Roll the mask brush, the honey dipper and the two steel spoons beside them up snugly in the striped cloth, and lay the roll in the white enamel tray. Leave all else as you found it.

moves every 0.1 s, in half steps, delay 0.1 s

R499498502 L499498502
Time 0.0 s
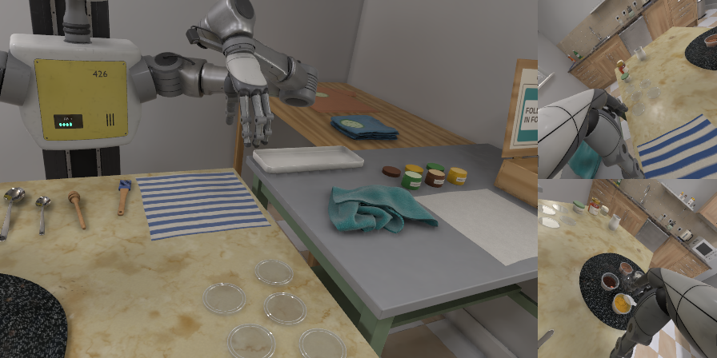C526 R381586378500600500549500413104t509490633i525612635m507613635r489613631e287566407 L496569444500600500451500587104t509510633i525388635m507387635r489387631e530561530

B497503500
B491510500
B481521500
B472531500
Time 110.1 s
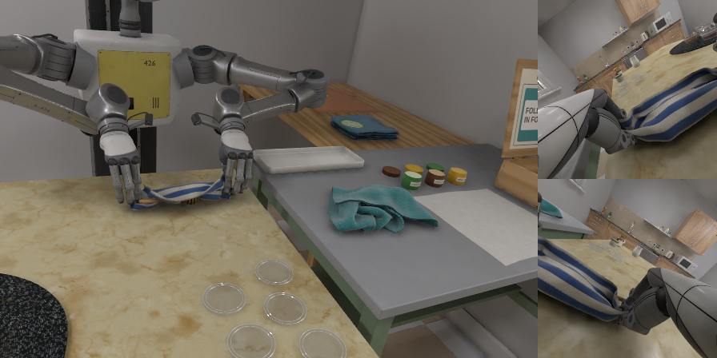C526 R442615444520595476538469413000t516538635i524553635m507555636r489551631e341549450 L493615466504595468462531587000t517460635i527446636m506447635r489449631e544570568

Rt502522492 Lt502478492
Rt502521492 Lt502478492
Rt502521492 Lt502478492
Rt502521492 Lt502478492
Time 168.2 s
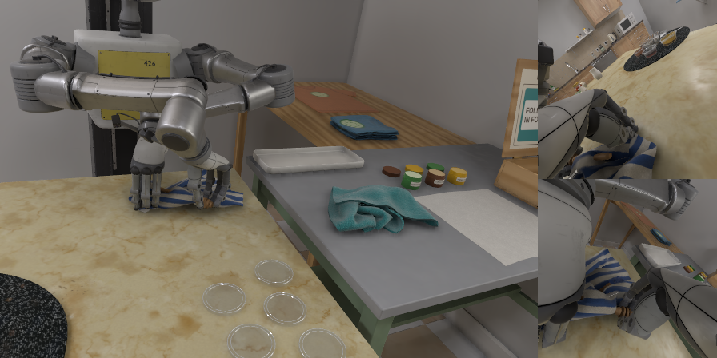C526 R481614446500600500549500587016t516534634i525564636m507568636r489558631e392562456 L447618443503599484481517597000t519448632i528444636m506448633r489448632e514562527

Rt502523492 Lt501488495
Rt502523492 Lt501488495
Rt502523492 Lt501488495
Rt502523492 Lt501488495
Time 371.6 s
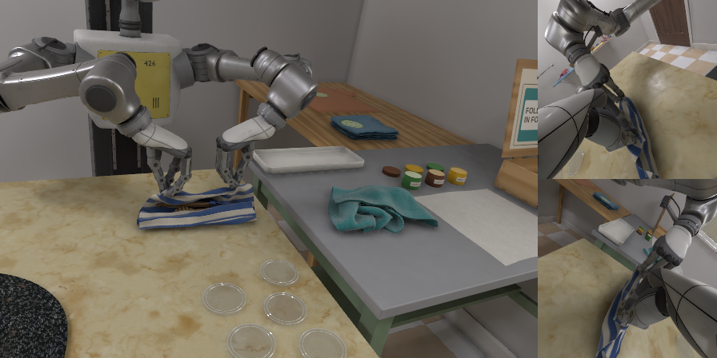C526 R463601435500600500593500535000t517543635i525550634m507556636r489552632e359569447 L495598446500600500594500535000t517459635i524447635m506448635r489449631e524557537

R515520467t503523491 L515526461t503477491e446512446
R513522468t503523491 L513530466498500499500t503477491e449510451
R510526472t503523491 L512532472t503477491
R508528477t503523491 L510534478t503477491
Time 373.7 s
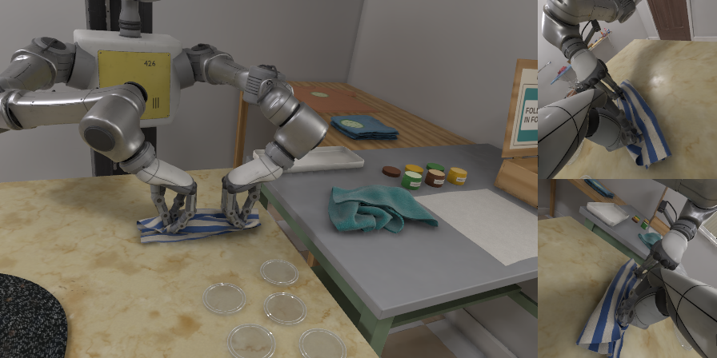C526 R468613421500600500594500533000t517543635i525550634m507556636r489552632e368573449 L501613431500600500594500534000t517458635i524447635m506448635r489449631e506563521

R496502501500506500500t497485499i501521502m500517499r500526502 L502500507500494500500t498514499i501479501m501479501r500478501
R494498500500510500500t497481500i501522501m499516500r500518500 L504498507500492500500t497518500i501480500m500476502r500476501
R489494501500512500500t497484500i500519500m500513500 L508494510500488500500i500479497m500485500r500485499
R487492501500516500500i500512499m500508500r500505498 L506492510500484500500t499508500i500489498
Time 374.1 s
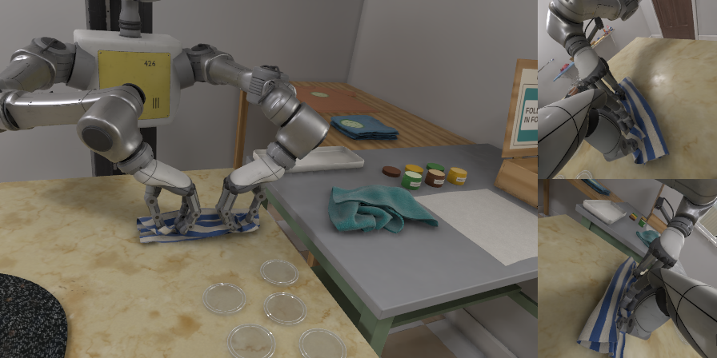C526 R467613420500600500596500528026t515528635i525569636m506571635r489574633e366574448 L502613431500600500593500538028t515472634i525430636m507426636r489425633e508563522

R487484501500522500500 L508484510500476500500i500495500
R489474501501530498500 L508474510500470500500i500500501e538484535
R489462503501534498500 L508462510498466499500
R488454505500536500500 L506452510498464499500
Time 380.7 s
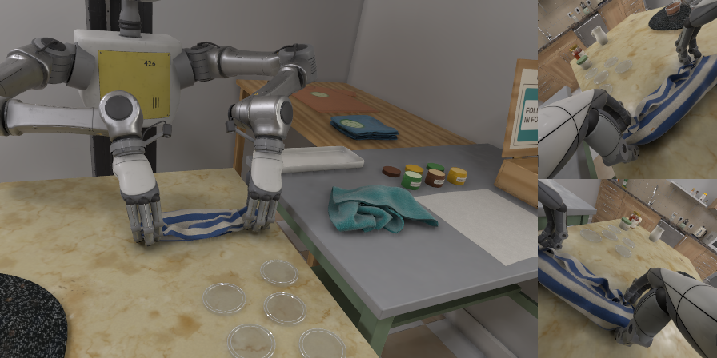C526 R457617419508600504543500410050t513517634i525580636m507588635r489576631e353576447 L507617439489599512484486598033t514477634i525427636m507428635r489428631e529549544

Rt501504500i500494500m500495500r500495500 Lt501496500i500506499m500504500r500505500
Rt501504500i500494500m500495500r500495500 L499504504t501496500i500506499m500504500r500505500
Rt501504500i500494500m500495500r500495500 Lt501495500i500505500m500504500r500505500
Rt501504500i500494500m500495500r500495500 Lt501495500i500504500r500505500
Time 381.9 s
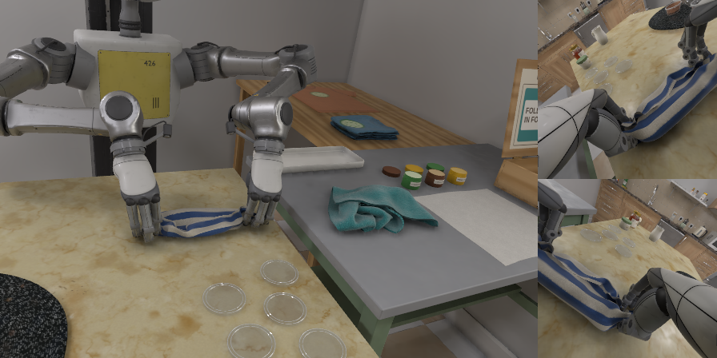C526 R457618419508600504543500410020t515531634i525559636m507575635r489557632e353576447 L507617439489599512484486598003t516463635i526444636m507444635r489447632e529550544

Rt501505500i500495499m500496500 Lt501496499m500505500
Rt501505500i500495499m500496500 Lt501492498i498505499m500501500
Rt501505500m500496500 L497504503t502484495i497509497m499503498
Rt501505500m500496500 Lt503477492i496513495m499505497
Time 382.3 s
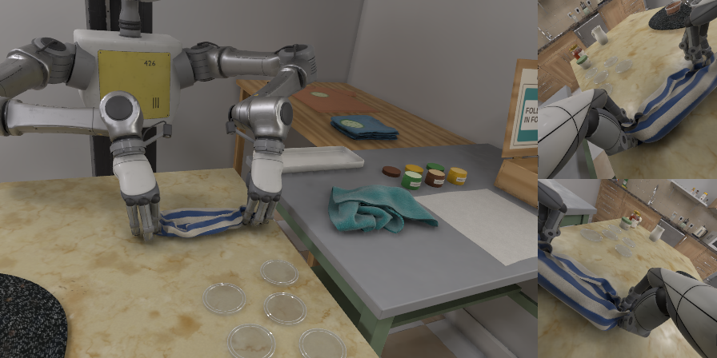C526 R457618419508600504543500410011t516535634i525553635m507571635r489552632e353576447 L507617439489599512484486598002t516464635i526445636m507446636r489448632e529550544

Rt501506500m500496500 L499502502t503476492
R500502500t501507499m500496500 L499502502t503476492
Rt501506499m500496500 Lt503476492
Rt500502499m500496500 Lt503476492
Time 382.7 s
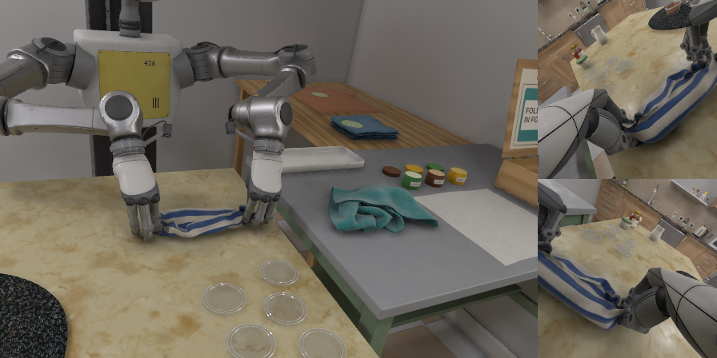C526 R457617419508600504543500410006t516538635i526554636m507566635r489552632e353576447 L507617439489599512484486598000t516463635i526447635m506445635r489448632e529550544

Rm500496500 Lt503476492
R500500500m500495500 L499504502t503476492
Lt503476492
R499502502m500495500 Lt503476492
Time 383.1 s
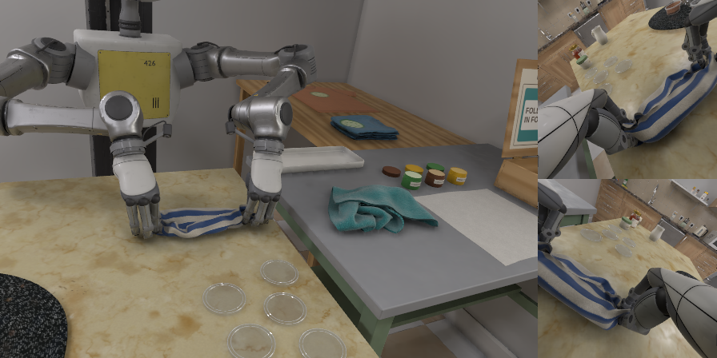C526 R457617419508600504543501410004t516537635i526553635m507561635r489552632e353576447 L507618439489599512484486598000t516463635i526447635m506445635r489448632e529550544

Rm500495500 L499502502t503476491
Rm500495500 Lt503476491
Rm500495500 Lt503476492
Rm500495500 Lt503476492
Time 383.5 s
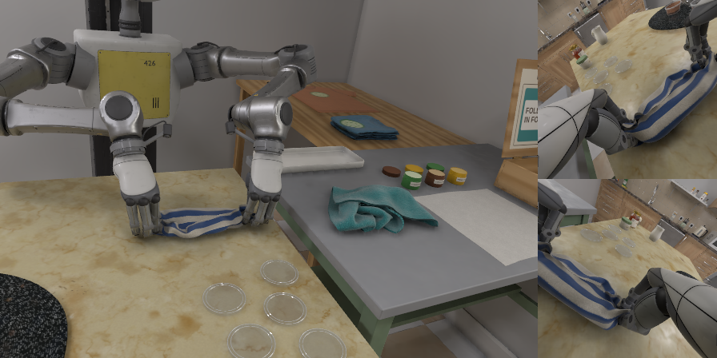C526 R457617419508600504543500410001t516537635i526553635m507556635r489552632e353576447 L507618439489599512484486598000t516463635i526447635m506445635r489448632e529550544

R499500502t501507499i499496499m499499500 Lt503476492
Rt502514496i498492497m499498498 Lt503476491
R499502502t502522493i496489495m499496497 Lt503476491
Rt503522492i496489495 Lt503476491
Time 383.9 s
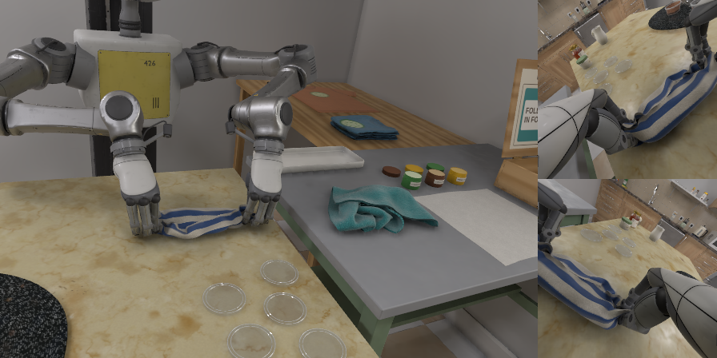C526 R457617419508600504543500410000t516538635i526552635m506554635r489552632e353576447 L507618439489599512484486598000t516463635i526447635m506445635r489448632e529550544

Rt502522492i496488495 L499504502t503476492
Rt502521493 Lt503476492
Rt502520493 Lt503476492
Rt502521493 L499502502t503476491
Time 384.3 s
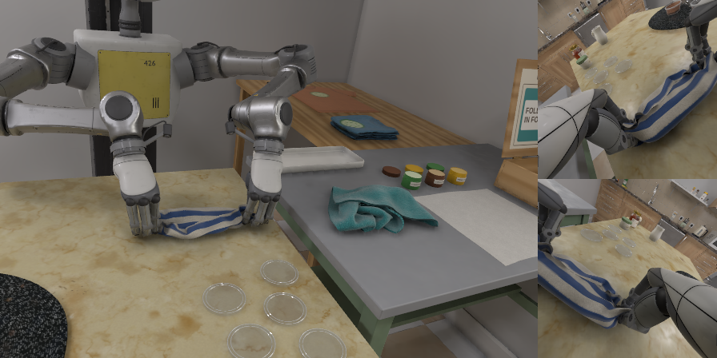C526 R457617419508600504543500410000t517540635i525553635m506554635r489552632e353577447 L507618439489599512484486598000t516463635i526447635m506445635r489448632e529550544

Rt502521492 Lt503476491
Rt502521492 Lt503476492
Rt502521492 Lt503476492
Rt502521492 Lt503476492
Rt502521492 Lt503476491
Rt502521492 Lt503476491
Rt502521492 Lt503476492
Rt502521492 Lt503476492
Rt502521492 Lt503476492
R499494502t502521492 L499494502498496499500t503476491
R499486502500502500500t502521492 L497486503494492498500t503476491
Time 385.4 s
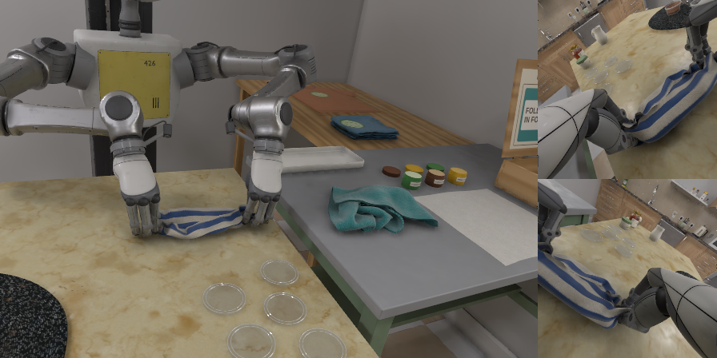C526 R457617419508600504543500410000t517540635i525553635m506554635r489552632e353576447 L507617439489599512484486598000t516463635i526447635m506445635r489448632e529550544

R499476502498504499500t502521492 L497478503492490498500t503476492i495512495
R499468502498504499500t502521492 L496470505492488498500t503476492
R501462502500506500500t502521492 L497462503490486497500t503476492
R501458502500506500500t502521492 L497458503488484497500t503476491
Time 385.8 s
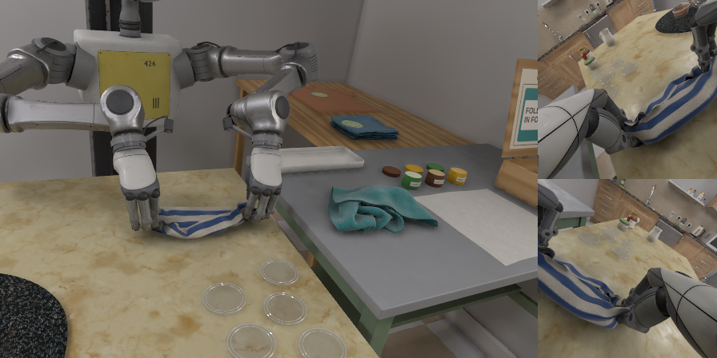C526 R458614419508600503541500409000t517540635i525553635m506554635r489552632e353575447 L507614439490599507477490597000t516462635i524446636m506445636r489448632e530548546

R501458502500506500500t502521492 L497458503488482497500t503476491
R499460502500506500500t502521492 L497462503488484497500t503476491i499514494
R499474502t502521492 L497476503492490498500t503477492m500507497
Rt502521492 L499490502t503477491
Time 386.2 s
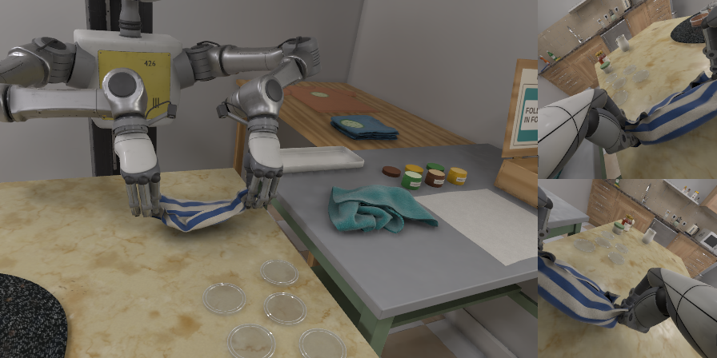C526 R458606420508600503537500407000t517540635i525553635m506554635r489552632e355570447 L507606439492600498465499594000t516462635i525446636m506445636r489448632e531544549

Rt502521492 Lt503476491i494511495
Rt502521492 Lt503476492
Rt502521492 Lt503476492
Rt502521492 Lt503477492i497514495
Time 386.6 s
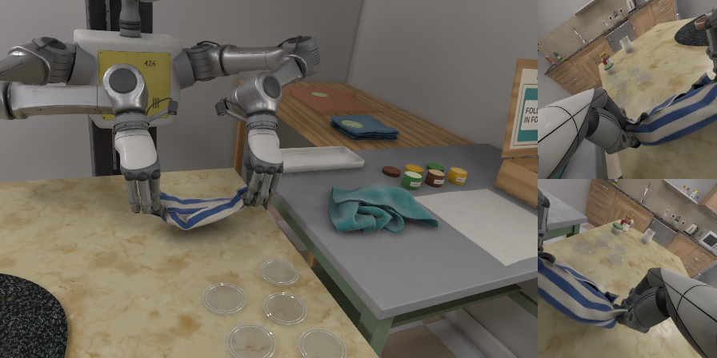C526 R458605420508600504536500407000t517540635i525553635m506554635r489552632e356570447 L507605439492600497464500593000t517461635i526447635m507444637r489448632e531544549

Rt502520492 Lt503477492
Rt502520492 Lt503477492
Rt502521492 Lt503476491m499508496
Rt502521493 Lt503476491
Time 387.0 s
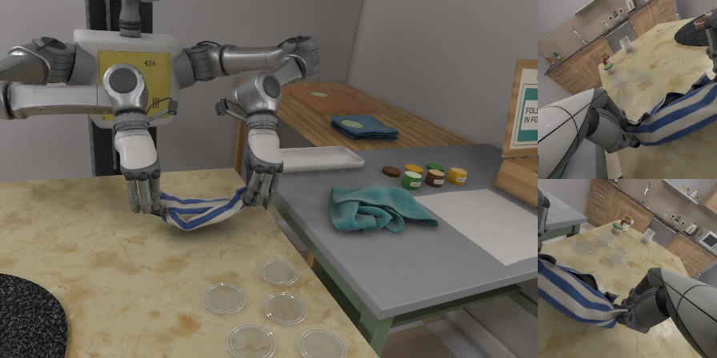C526 R458605420508600504537500407000t517540635i525553635m506553635r489552632e356570447 L507605439492600497464500593000t516461636i526447635m507444637r489448632e531544549

Rt502521493 Lt503476491
Rt502521492 Lt503476491
Rt502521492 Lt503476491
Rt502521492 Lt503476491
Rt502521492 Lt503476491
Rt502521492 Lt503476491
Rt502521492 Lt503476491
Rt502521492 Lt503476491
Rt502521492 Lt503476491
Rt502521492 Lt503476491
Rt502521492 Lt503476491
Rt502520492 Lt503476491
Rt502520492 Lt503476491
Rt502521492 Lt503476491
Rt502521492 Lt503476491
Rt502521492 Lt503476491
Rt502521492 Lt503476491
Rt502521492 Lt503476491
Rt502521492 Lt503476491
Rt502521492 Lt503476491
Rt502521492 Lt503476491
Rt502521492 Lt503476491
Rt502521492 Lt503476491
Rt502521492 Lt503476491
Rt502521492 Lt503476491
Rt502521492 Lt503476491
Rt502521492 Lt503476491
Rt502521492 Lt503476491
Rt502521492 Lt503476491
Rt502521492 Lt503476491
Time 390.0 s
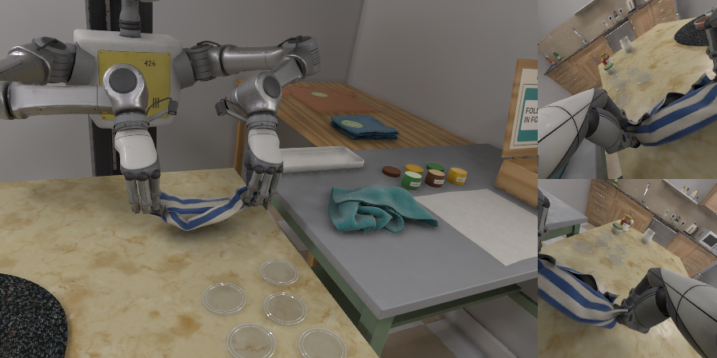C526 R458605420508600504536500407000t517540635i525553635m506553635r489552632e356570447 L507605439492600497464500593000t516462635i526448635m507444637r489448632e531544549

Rt502521492 Lt503476491
Rt502521492 Lt503476491
Rt502521492 Lt503476491
Rt502521492 Lt503476491
Rt502521492 Lt503476491
Rt502521492 Lt503476491
Rt502521492 Lt503476491
Rt502521492 Lt503476491
Rt502521492 Lt503476491
Rt502521492 Lt503476491
Rt502521492 Lt503476491
Rt502521492 Lt503476491
Rt502521493 Lt503476491
Rt502521493 Lt503476491
Rt502521492 Lt503476491
R499486502t502521492 L498486501t503476491e493490494
R499460502t502520492 L498460501t503476491
R499436504t502520492 L499436504t503476491
R500430506t502521492e508458502 L500430506t503476491
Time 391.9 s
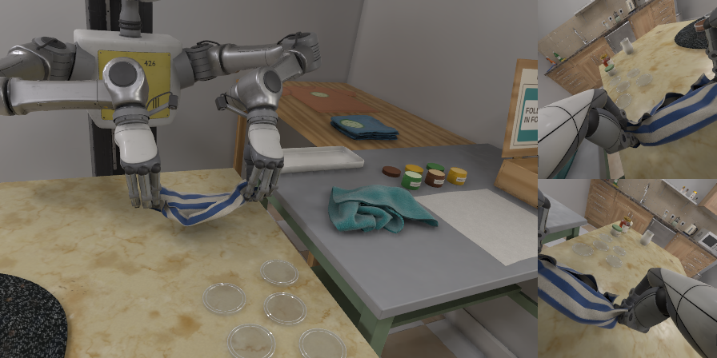C526 R458600419508600503536500407000t517540635i525553635m506553635r489552632e356568447 L507600438492600497464500593000t516462635i526448635m507444637r489448632e530542549

R506438514t502521492e518462503 L508440515502500501500t503476491
R515454527502500501500t502521492 L517454530t503476491
R528470543t502521492 L528470547504500501500t503476491
R537484560503500503500t502521493 L539486563506498502500t503476491
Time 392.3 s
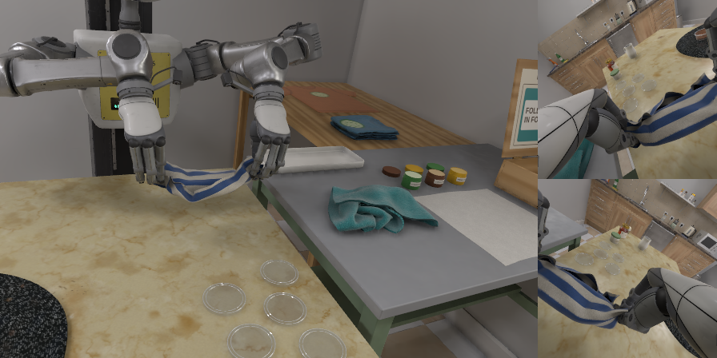C526 R460589423508600504536501407000t517540635i525553635m506553635r489552632e358561448 L509589443492600497464499593000t516462635i526448635m507444637r489448632e530536553

R547492571505498504500t502521493 L545494570505498504500t503476491e527492559
R548496573506498502500t502521492 L546498575505498504500t503476491e526492563
R546498573506498502500t502520492 L546496575506500502500t503476491
R546498573506498502500t502520492 L544496574506500502500t503476491
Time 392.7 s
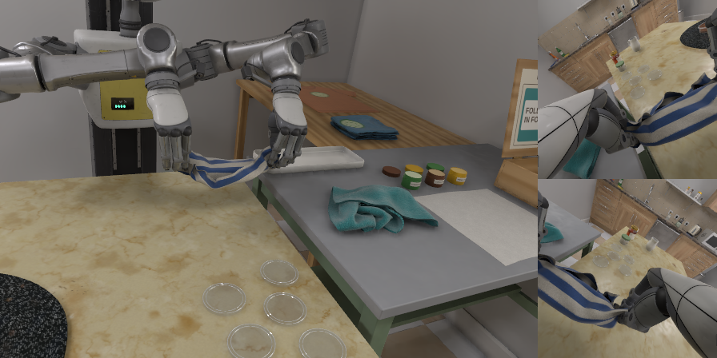C526 R470588437507600508537505407000t517540635i525553635m506553635r489552632e368559449 L518588457490600501463496593000t516462635i526448635m507444637r489448632e536534566

R546496573506498502500t502520492 L544498574506500502500t503476491
R546496573506500502500t502521493e559488518 L546498575508498502500t503476491
R546496573506500502500t502521493 L544498572508498502500t503476491
R544498572506498502500t502521493 L544496572505498504500t503476491e510496561
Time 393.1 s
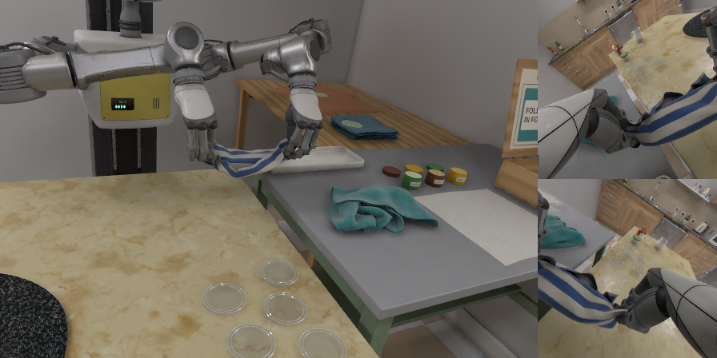C526 R480588452505599511538509408000t517540635i525553635m506553635r489552632e380557452 L528588472489599505462491592000t516462635i526448635m507444637r489449632e541534581

R545498570506498502500t502520492 L544496572505500504500t503476491
R544498572506498502500t502520492 L544496574506500502500t503476491
R544498572506498502500t502520492 L544498572508498502500t503476491
R544496572t502521492 L542496572t503476491
